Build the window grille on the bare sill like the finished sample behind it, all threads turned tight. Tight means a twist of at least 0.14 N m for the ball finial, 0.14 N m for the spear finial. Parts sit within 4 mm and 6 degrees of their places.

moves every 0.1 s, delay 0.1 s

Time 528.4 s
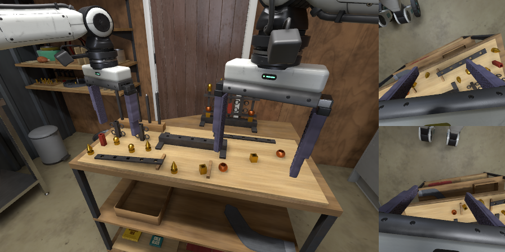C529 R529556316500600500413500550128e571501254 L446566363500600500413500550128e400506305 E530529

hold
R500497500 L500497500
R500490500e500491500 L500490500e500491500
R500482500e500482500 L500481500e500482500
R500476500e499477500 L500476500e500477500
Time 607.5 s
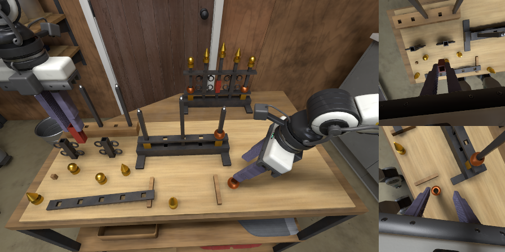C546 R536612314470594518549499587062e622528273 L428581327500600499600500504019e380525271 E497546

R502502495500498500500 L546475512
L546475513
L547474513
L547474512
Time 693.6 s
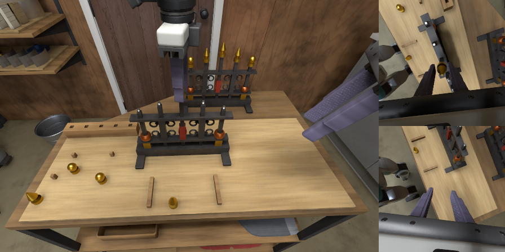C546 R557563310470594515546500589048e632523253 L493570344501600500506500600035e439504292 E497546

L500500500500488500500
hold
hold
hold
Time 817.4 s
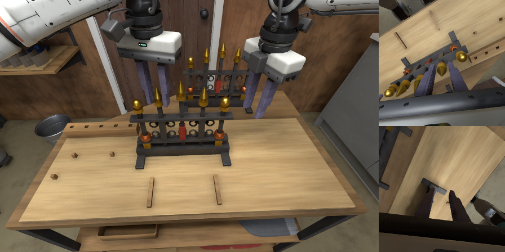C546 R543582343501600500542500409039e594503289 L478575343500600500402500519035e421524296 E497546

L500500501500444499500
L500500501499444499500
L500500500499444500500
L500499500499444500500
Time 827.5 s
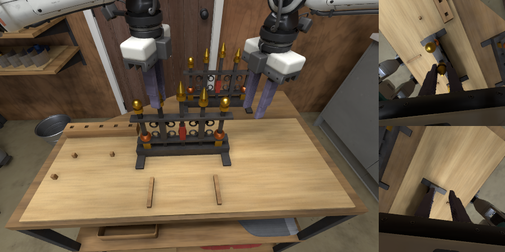C546 R543582343501600500542500409039e594503289 L478575344500600501549499587024e421517294 E497546

L499500500500556501500
L499500500500557501500
L499500500500557501500
L499500500500556501500
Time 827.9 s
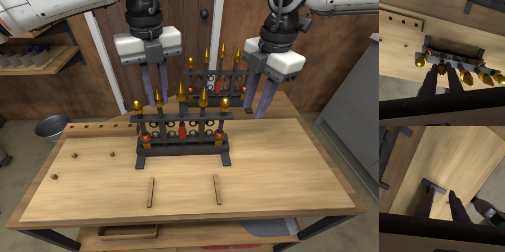C546 R543582343501600500542500409039e594503289 L478575344501600501598499521024e421520295 E497546

L499500500501556501500
L500500500501557501500
L500500500501557501500
L499500500501556501500
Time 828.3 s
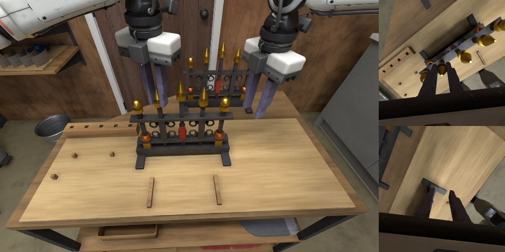C546 R543582343501600500542500409039e594503289 L478575344501600501586500449024e421521295 E497546

L499500501501556501500
L499500501501557502500
L500500501501557502500
L500500501501556501500
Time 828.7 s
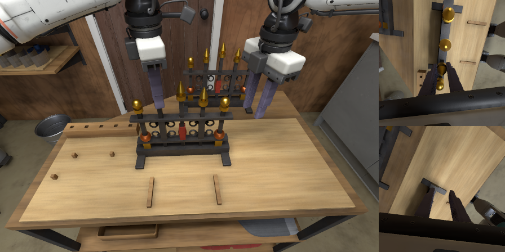C546 R543582343501600500542500409039e594503289 L478576344501600501519500402024e421522296 E497546

L499500500501556500500
L499500500501557501500
L500500500501557501500
L500500501501556501500
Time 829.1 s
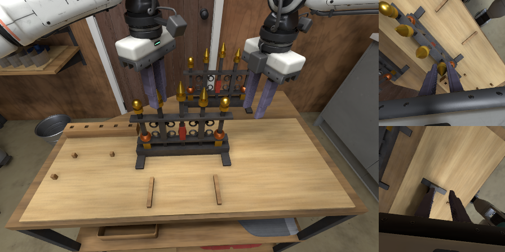C546 R543582343501600500542500409039e594503289 L478576344501600501431501427024e421524296 E497546

L500500501500556501500
L500500500500556501500
L500500500501557501500
L499500500501557501500
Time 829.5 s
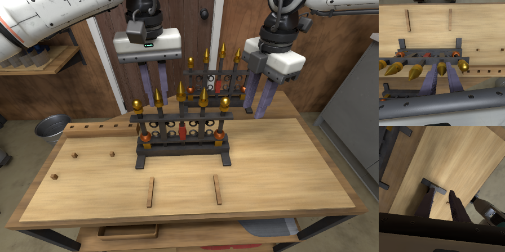C546 R543582343501600500542500409039e594503289 L478576344501600501400501503024e421525296 E497546

L499500500500552501511
L499500500500533501500
hold
hold
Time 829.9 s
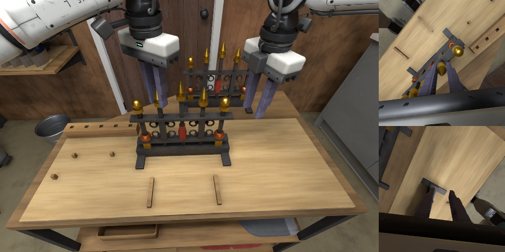C546 R543582343501600500542500409039e594503289 L478576344501600500419501559024e421525296 E497546

L500500500
hold
L500500500500496500500
L500500500500477500500
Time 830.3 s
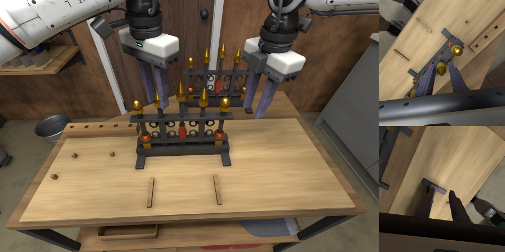C546 R543582343501600500542500409039e594503289 L478576344500600501420500560035e421525296 E497546

L500500500500455500500
L501500500500445499500e499495499
L501500500500443499500
L500500500500443499500
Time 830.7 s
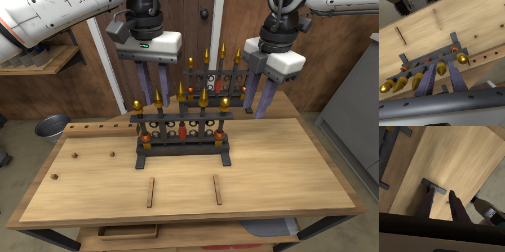C546 R543582343501600500542500409039e594503289 L478576344500600501400500509035e421524296 E497546

L500500500500443500500
L500500500500443500500
L500500500500443499500
L499500500500443499500
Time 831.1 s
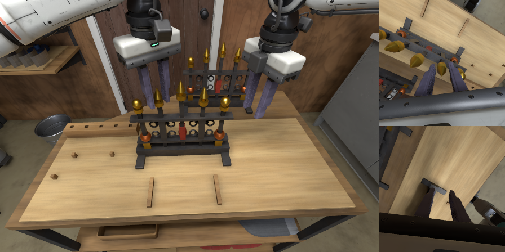C546 R543582343501600500542500409039e594503289 L478576344500600501428501430035e421523296 E497546

L499500500500443499500
L501500500500443499500
L501500500500443499500
L500500500500443499500
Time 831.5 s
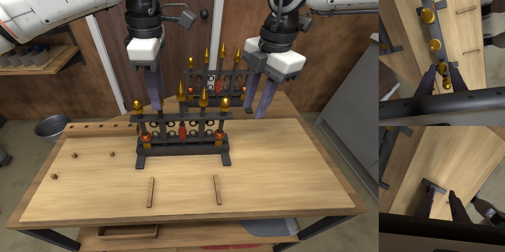C546 R543582343501600500542500409039e594503289 L478576344500600501516501401035e421522296 E497546

L500500500500443500500
L500500500500443500500
L500500500500443499500
L500500500500442499500e499493498
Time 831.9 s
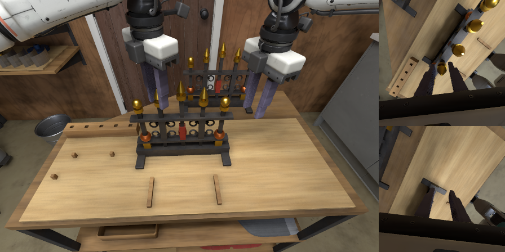C546 R543582343501600500542500409039e594503289 L478576344500600501579501439035e421521295 E497546

L500500500500442499500
L500499500500443499500
L500500500499443499500
L500500500499443500500
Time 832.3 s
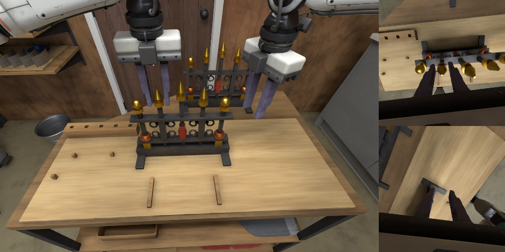C546 R543582343501600500542500409039e594503289 L478576344500600501598500520035e421519295 E497546

L500500500500447500484
L500500500500467500500
L500500500500488500500
hold
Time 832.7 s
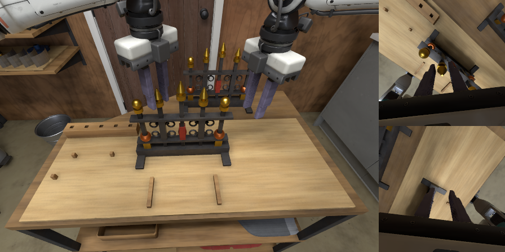C546 R543582343501600500542500409039e594503289 L478576344500600501561499579033e421517295 E497546

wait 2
L500500500500500500493
hold
L500500500500500500504
hold
L500500500500504500500
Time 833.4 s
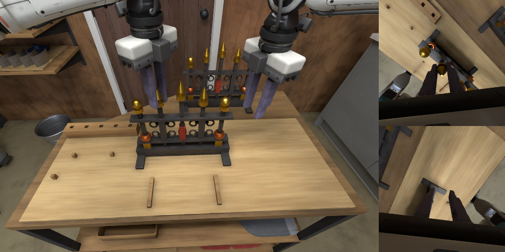C546 R543582343501600500542500409039e594503289 L478576344500600501560500580024e421517295 E497546

L500500500500523500500
L500500500500544500500
L500500500500554500500
L500500500500556500500
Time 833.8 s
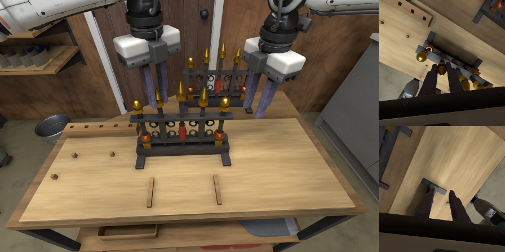C546 R543582343501600500542500409039e594503289 L478576344500600501588500547024e421519295 E497546

L499500500500556501500
L499500500500556501500
L499500500500556501500
L499500500500556501500
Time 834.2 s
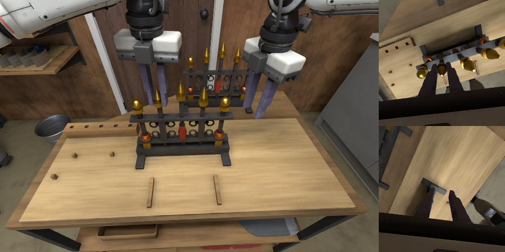C546 R543582343501600500542500409039e594503289 L478576344500600501597500475024e421520295 E497546

L499500500500556501500
L499500500501556501500
L499500500501556501500
L499500500500556501500
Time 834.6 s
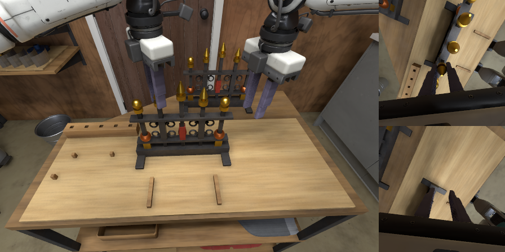C546 R543582343501600500542500409039e594503289 L478576344501600501546500411024e421522295 E497546

L499500501500556501500
L499500500501556501500
L499500500501556501500
L500500500501557501500
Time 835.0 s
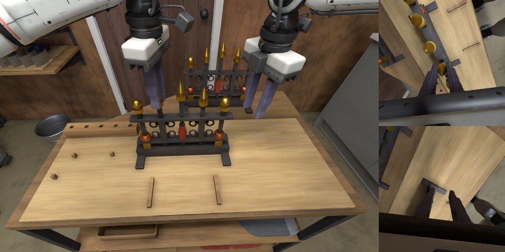C546 R543582343501600500542500409039e594503289 L478576343501600501455501410024e421524296 E497546

L500500501501557501500
L499500501501552501500
L499500501500533501500
L500500500500513501500
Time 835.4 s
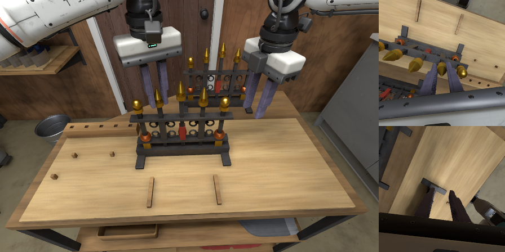C546 R543582343501600500542500409039e594503289 L478576344500600501408501461024e421524296 E497546

L500500499500503500490
hold
L500500500500501500500
hold
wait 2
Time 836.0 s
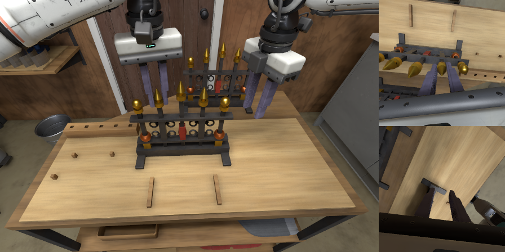C546 R543582343501600500542500409039e594503289 L478576344500600501404500470025e422524296 E497546

hold
L500500499500501500514
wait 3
L499500500500501500500
hold
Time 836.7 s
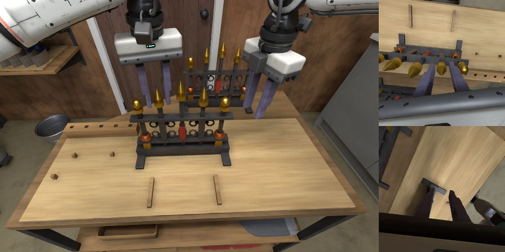C546 R543582343501600500542500409039e594503289 L478576344500600501404500471039e421524296 E497546

L500492500
L500478500
L498470492500500500522e499478495
L494471478e486472489
